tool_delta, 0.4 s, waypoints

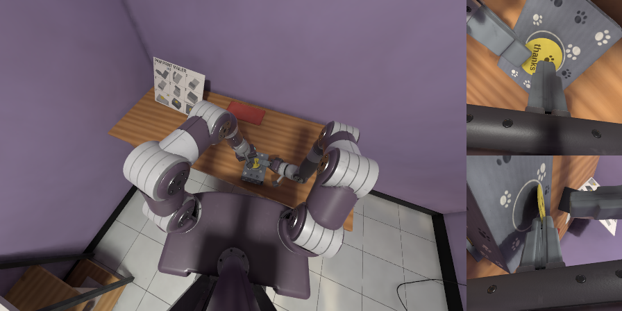R 151 770 374, -72 46 51, -55 -83 -3, 0. L 101 748 374, 41 91 4, -91 41 -11, 0. Base. Camera 1593, 0 88 48, 100 0 0

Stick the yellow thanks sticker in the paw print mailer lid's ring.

R501490501485501511501 L501497517500500500500 B500500500
